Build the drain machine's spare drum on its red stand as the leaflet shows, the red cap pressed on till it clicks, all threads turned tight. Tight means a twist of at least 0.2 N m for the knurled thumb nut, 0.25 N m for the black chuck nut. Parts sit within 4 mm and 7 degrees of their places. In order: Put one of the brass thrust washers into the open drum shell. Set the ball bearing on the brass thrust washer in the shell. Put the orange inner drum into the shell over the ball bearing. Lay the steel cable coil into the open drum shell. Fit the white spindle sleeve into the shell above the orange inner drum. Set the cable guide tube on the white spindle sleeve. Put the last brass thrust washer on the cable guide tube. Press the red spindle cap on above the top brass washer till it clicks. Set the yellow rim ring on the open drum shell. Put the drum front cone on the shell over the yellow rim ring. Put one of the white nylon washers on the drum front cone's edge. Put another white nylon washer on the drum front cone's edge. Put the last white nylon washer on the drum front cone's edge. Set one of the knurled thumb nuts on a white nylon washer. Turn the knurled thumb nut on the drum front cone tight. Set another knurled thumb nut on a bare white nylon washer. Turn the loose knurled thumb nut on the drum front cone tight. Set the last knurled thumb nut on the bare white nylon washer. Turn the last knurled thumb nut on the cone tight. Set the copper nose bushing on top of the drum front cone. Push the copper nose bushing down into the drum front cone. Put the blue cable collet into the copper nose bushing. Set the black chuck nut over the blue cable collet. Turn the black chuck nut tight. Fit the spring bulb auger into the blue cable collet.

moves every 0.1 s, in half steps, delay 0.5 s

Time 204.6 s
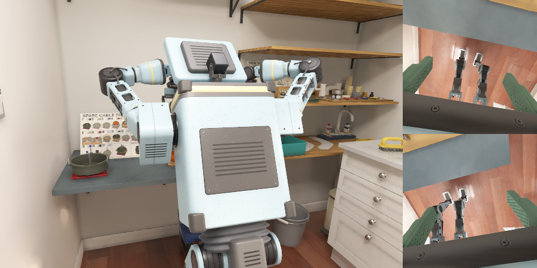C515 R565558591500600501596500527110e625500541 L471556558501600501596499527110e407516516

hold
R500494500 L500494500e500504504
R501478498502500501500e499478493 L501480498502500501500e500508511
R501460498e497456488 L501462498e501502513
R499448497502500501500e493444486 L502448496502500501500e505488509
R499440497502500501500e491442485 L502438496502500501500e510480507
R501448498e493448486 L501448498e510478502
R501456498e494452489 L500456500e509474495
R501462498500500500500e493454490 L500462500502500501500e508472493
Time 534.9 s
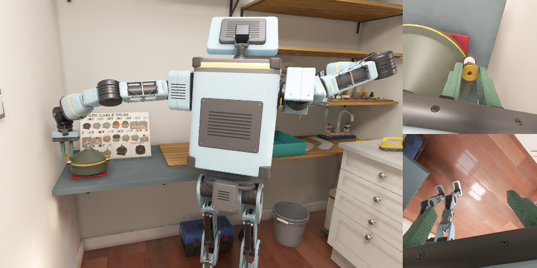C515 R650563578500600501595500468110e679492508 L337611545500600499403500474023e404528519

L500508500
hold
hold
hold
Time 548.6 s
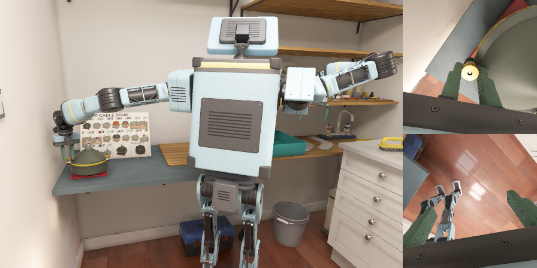C515 R650563578500600501595500468110e679492508 L337615545500600500578500562025e405536518

L500500500500402500500
L500500500500394502500e498490500
L500500500500394502500
L500500500500394500500
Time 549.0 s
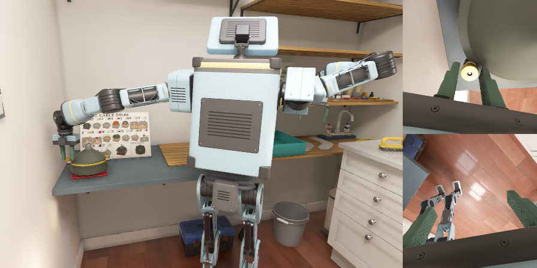C515 R650563578500600501595500468110e679492508 L337615545500600500600500499034e405537518

L500500500500394500500
L500500500500394500500
L500500500500394500500
L500500500500394502500
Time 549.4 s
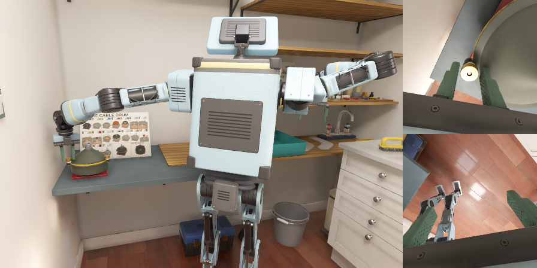C515 R650563578500600501595500468110e679492508 L336615545500600500577500564033e405536518

L500500500498396502500
L500500498500396500500e497490505
L500500500500394500500
L500500500500392502500
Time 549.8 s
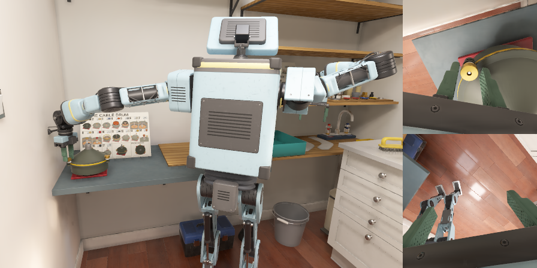C515 R650563578500600501595500468110e679492508 L336615545500600500508500600033e404535518

L500500500500394502500
L500500498500394500500
L500500500500394500500
L500500500500408502479
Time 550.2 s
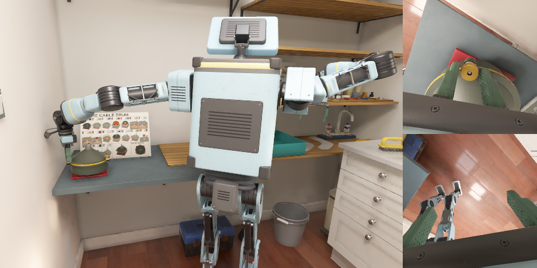C515 R650563578500600501595500468110e679492508 L336615545500600500436500577033e404534519

L500500500500482500500
L500500500500560500500
L500500500500598500500
L500500500500606498500
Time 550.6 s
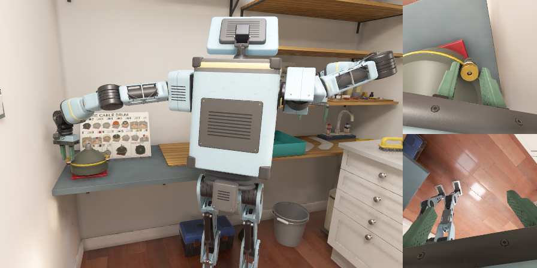C515 R650563578500600501595500468110e679492508 L336615545500600500400500508033e404533519

L500500500500606498500
L500500500500606498500
L500500500500606498500e500500502
L500500500500602498500
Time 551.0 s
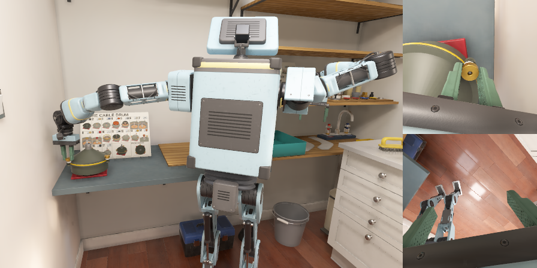C515 R650563578500600501595500468110e679492508 L336615545500600500401500511025e404533519

L500500500500578498500
L498500500500552498500
L498500500500538500500
L498500500500534500500
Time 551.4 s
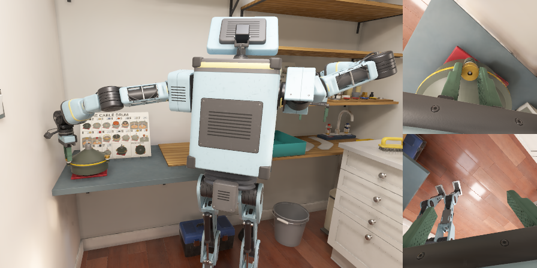C515 R650563578500600501595500468110e679492508 L337615545500600500438500578025e404534518

L498500500500534500500
L498500500500540500500
L498500500500564500500
L498500502500590500500
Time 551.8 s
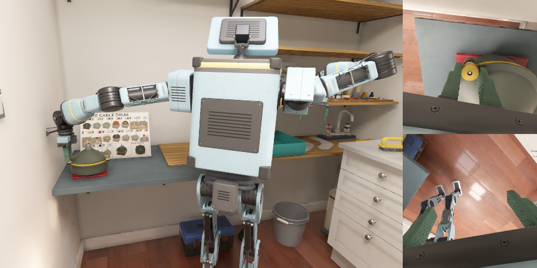C515 R650563578500600501595500468110e679492508 L337615545500600500485500599025e404535519

L498500502500604500500
L498500502500602500500
L498500502500576500500
L498500502500550500500
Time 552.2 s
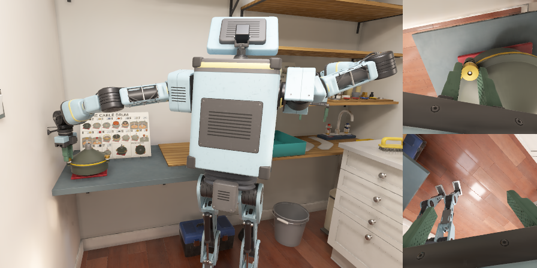C515 R650563578500600501595500468110e679492508 L337615545500600500515500599025e404535519

L498500502500538500500
L498500502500536500500
L500500502500534500500
L500500502500540500500
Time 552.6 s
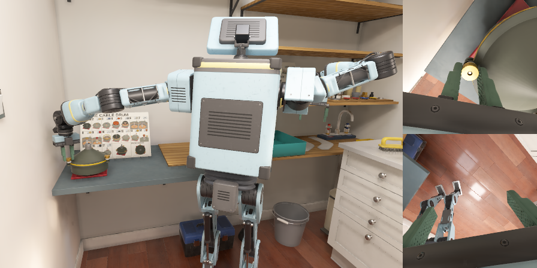C515 R650563578500600501595500468110e679492508 L337615545500600500576500565025e405536518

L500500502500564498500
L500500502500576498510
L500500502500516500508e496494503
L500500502502440500500
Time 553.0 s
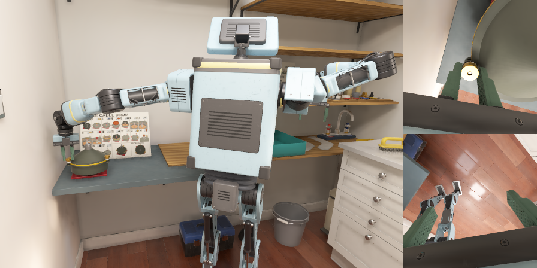C515 R650563578500600501595500468110e679492508 L337615545500600499592501540025e405537518

L500500498500402500500
L500500498500394500500
L500500500500394500500
L500500500500394500500
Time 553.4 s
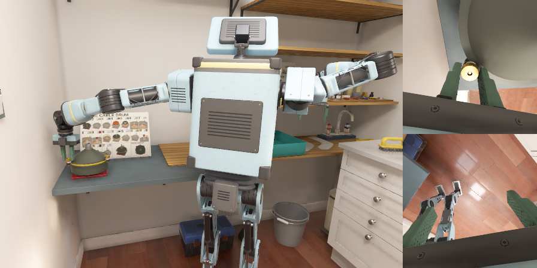C515 R650563578500600501595500468110e679492508 L337615545500600499600500500034e405537518

L500500500500394502500
L500500500500394502500
L500500500500394500500e499490504
L500500500500394500500
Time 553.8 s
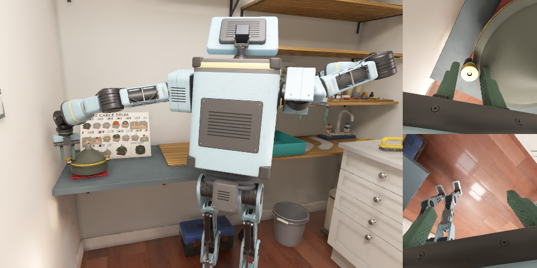C515 R650563578500600501595500468110e679492508 L336615545500600500577500564033e405536518

L500500500500394500500
L500500500500394502500
L500500498498394502500
L500500500500394500500
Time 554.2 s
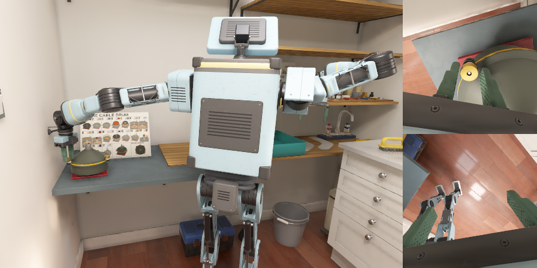C515 R650563578500600501595500468110e679492508 L336615545500600500509500600033e405536518

L500500502500394500500
L500500500500394502500
L500500498500396502500
L500500498500402500500
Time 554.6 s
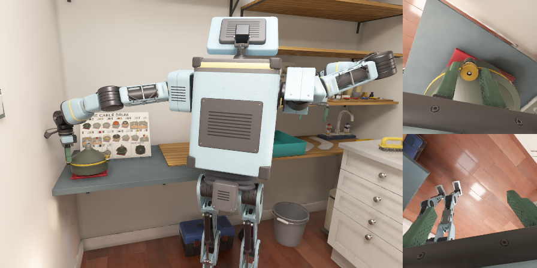C515 R650563578500600501595500468110e679492508 L336615545500600500435500576033e404534519

L500500500500438500500e497490505
L500500502500476500500
hold
hold
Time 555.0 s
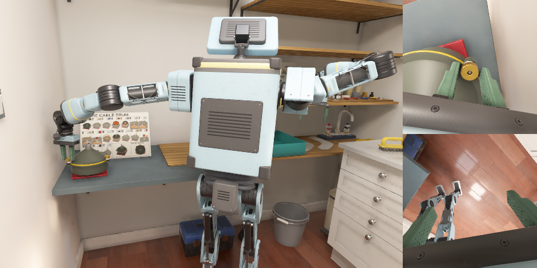C515 R650563578500600501595500468110e679492508 L336615545500600500400500508033e404533519

L500500500500544500479
L500500500500588500500
L500500500500606500500
L500500500500602500500
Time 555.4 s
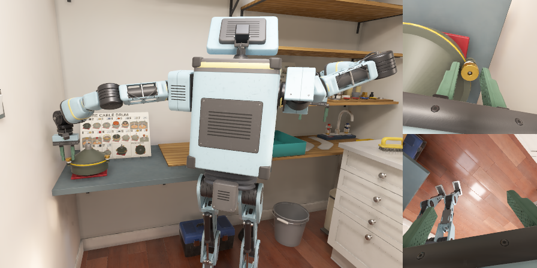C515 R650563578500600501595500468110e679492508 L336615545500600500404500471033e403532520

L500500500500576500500
L500500500500550498500
L500500500500538498500
L500500500500536500500
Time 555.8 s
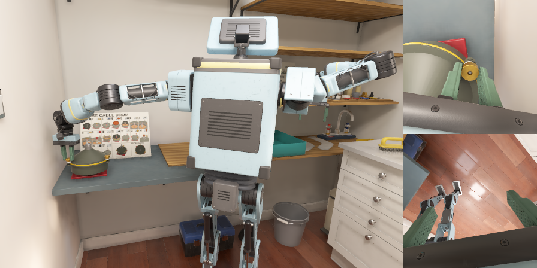C515 R650563578500600501595500468110e679492508 L336615545500600500401500511025e404532520

L500500500500534500500
L498500500500538500500
L498500500500564498500
L498500500500590498500
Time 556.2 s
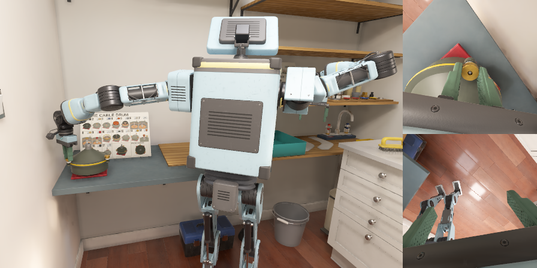C515 R650563578500600501595500468110e679492508 L337615545500600500419500559025e404534519

L498500500500604500500
L498500500500602500500
L498500500500576500500
L498500500500550500500
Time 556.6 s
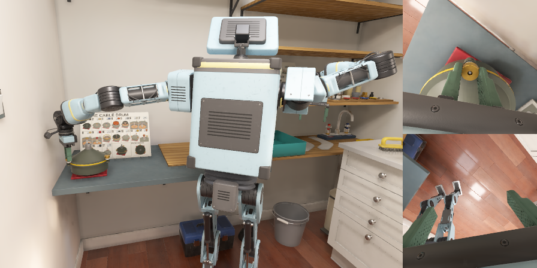C515 R650563578500600501595500468110e679492508 L337615545500600500440500580025e404534518

L498500500500538500500
L498500502500536500500
L498500502500534500500
L498500502500540500500
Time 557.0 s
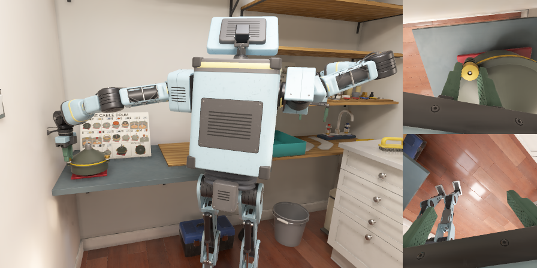C515 R650563578500600501595500468110e679492508 L337615545500600500508500600025e405535518

L498500502500564500500
L498500502500590500500e499496504
L498500502500602498500
L498500502500606498500
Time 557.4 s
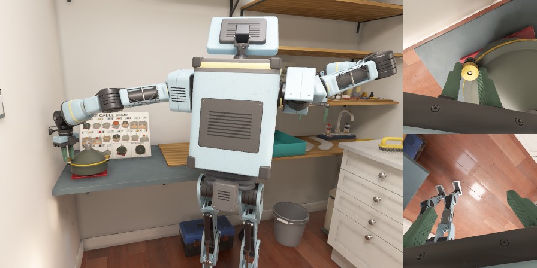C515 R650563578500600501595500468110e679492508 L337615545500600500537500593025e405536518

L498500502502606500500
L498500502502590500510
L500500502500518500508
L500500502500440500500
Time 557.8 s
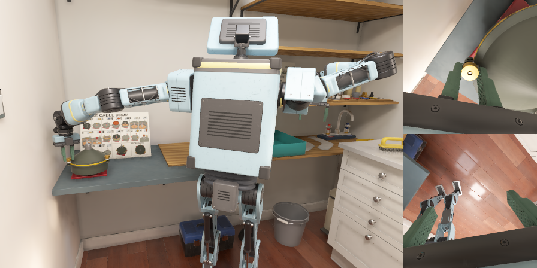C515 R650564578500600501595500468110e679492508 L337615545500600499579501562025e405536518

L500500500500402500500
L500500500500394500500
L500500500500394500500
L500500500500394502500e498490498
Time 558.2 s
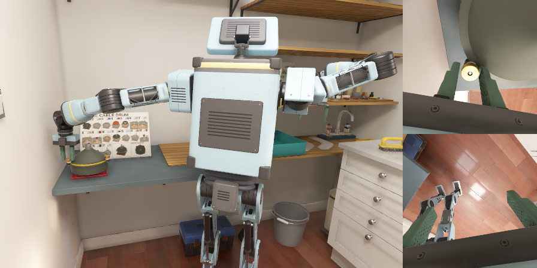C515 R650563578500600501595500468110e679493508 L336615545499600500600501500035e405537518

L500500500500394502500
L500500500500394502500
L500500498500394500500
L502500500500394500500
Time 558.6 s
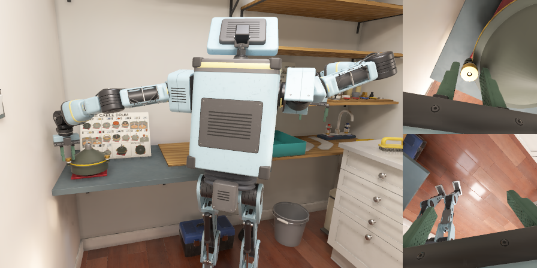C515 R650563578500600501595500468110e679493508 L336615545500600499577500564033e405537519

L500500500500396502500
L500500500500396502500
L500500500500394500500
L500500500500394500500e497490507
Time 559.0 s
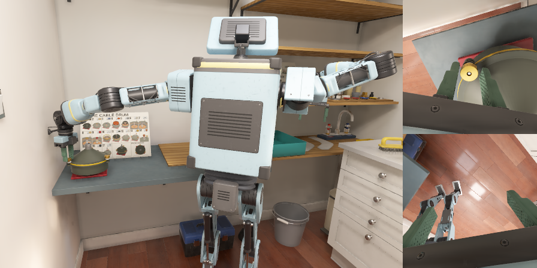C515 R650563578500600500595500468110e679492508 L336615545500600500508500600033e404535518

L500500500500394502500
L500500500500394502500
L500500500500394500500
L500500500500408500479
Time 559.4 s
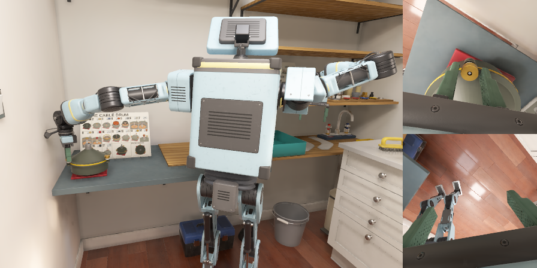C515 R650563578500600501595500468110e679492508 L336615545500600500436500577033e404535519

L500500500500482500500
L500500500500560500500
L500500500500598500500
L500500500500606500500
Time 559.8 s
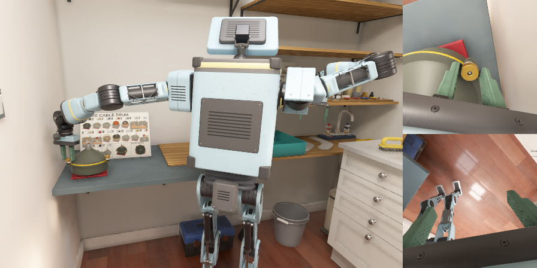C515 R650563578500600501595500468110e679492508 L336615545500600500400500508033e404533519

L500500500500606498500
L500500500500602498500
L500500500500578500500
L498500500500550500500
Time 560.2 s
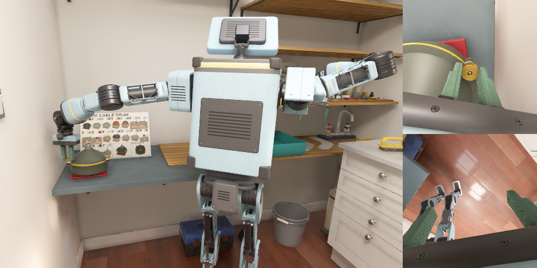C515 R650563578500600501595500468110e679492508 L336615545500600500401500511024e404533519

L498500500500538498500
L498500500500536500500
L498500500500534500500
L498500500500538500500
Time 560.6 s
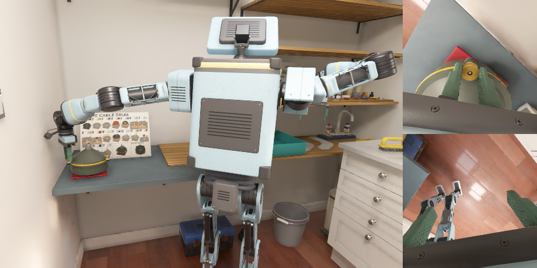C515 R650563578500600501595500468110e679492508 L337615545500600500435500576024e404534519

L498500500500564500500e498496502
L498500500500590500500
L498500500500604500500
L498500500500606500500
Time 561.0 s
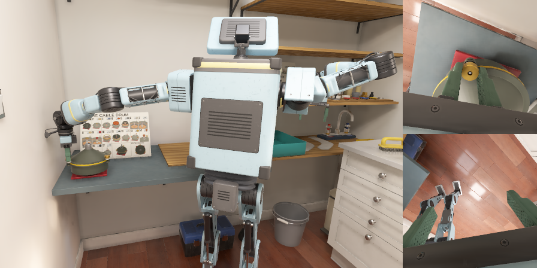C515 R650563578500600501595500468110e679492508 L337615545500600500460500592024e404535519

L498500502500606500500
L498500502500606500500
L498500502500606500500
L500500502500604498500
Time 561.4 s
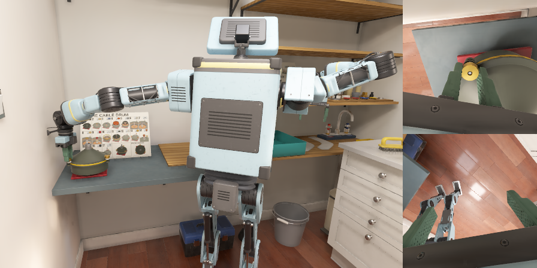C515 R650563578500600501595500468110e679492508 L337615545500600500512500599024e404535519

L500500502500606498500
L500500502500592498510
L500500502502518500500
L500500500500440500500
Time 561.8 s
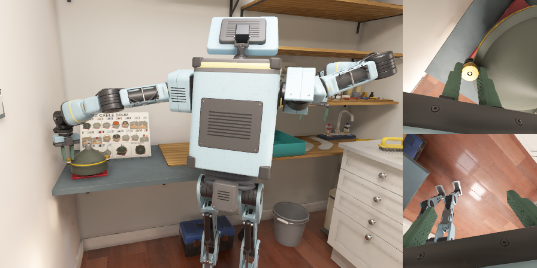C515 R650563578500600501595500468110e679492508 L336615545500600500579500562023e405536518

L500500498500402500500e497492505
L500500500500394500500
L500500498500394500500
L500500500500394502500
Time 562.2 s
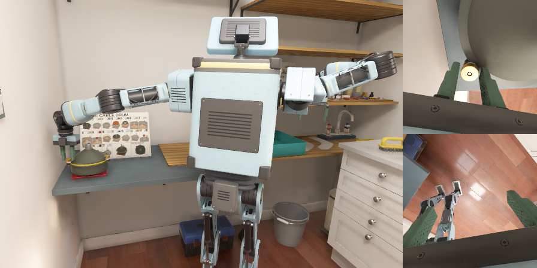C515 R650563578500600501595500468110e679492508 L337615545500600499600500499033e405537518

L500500500500394502500
L500500500500394500500
L500500500500394500500
L500500500500394500500
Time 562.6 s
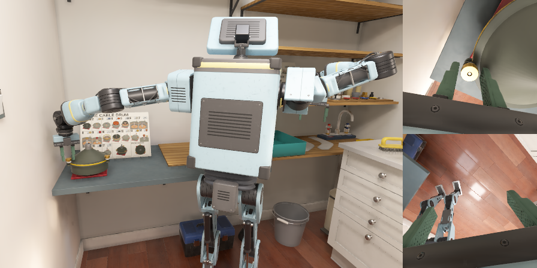C515 R650563578500600501595500468110e679493508 L336615545500600500577500564033e405536519

L500500500500394502500e498488500
L500500500500394502500
L502500500500394500500
L500500500500396500500
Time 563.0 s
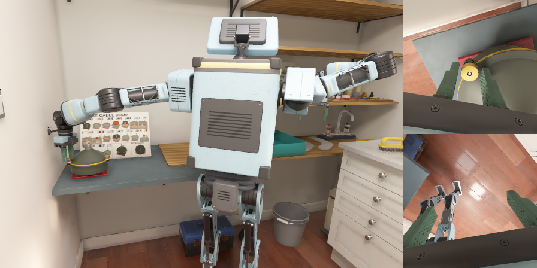C515 R650563578500600501595500468110e679493508 L336615545500600500509500600033e405536519

L500500500500396500500
L500500500500394502500
L500500500498392502500
L500500500500402500500
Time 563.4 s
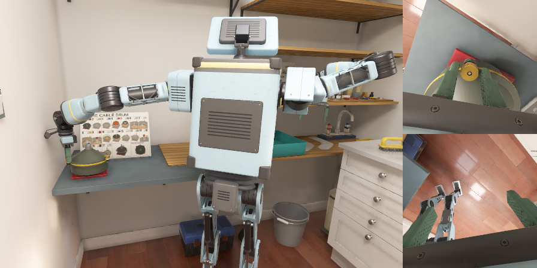C515 R650563578500600501595500468110e679492508 L336615545500600500435500576033e404534519

L500500500500440500500
L500500500500476500500
L500500500
hold
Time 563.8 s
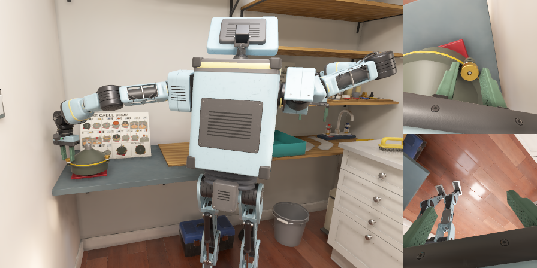C515 R650563578500600501595500468110e679492508 L336615545500600500400500508033e404533519

L500500500500508500479
L500500500500544500500
L500500500500584500500
L500500500500602500500
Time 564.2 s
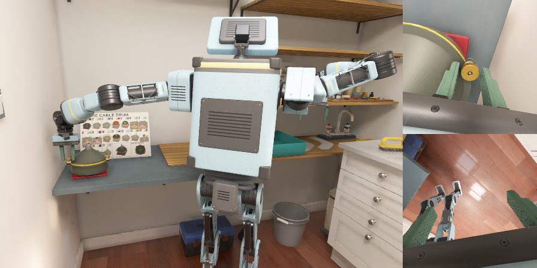C515 R650563578500600501595500468110e679492508 L336615545500600500404500470033e404533520

L500500500500606498500
L500500500500606498500e500500502
L500500500500606498500
L500500500500608498500
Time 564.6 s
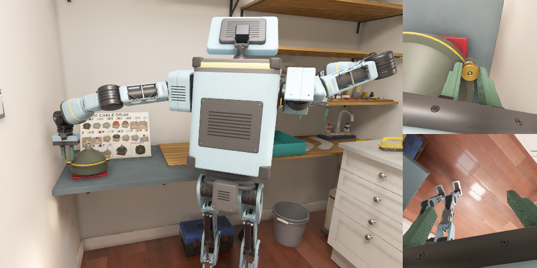C515 R650563578500600501595500468110e679492508 L336615545500600500400500492024e404533519

L500500500500606498500
L498500500500606498500
L498500500500606498500
L498500500500606498500
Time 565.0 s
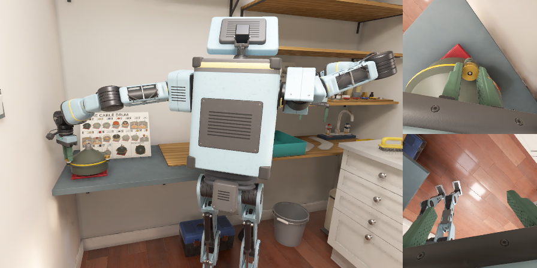C515 R650563578500600501595500468110e679492508 L337615545500600500424500565023e404534519

L498500500500600500500
L498500502500576500500
L498500502500552500500
L498500502500538500500
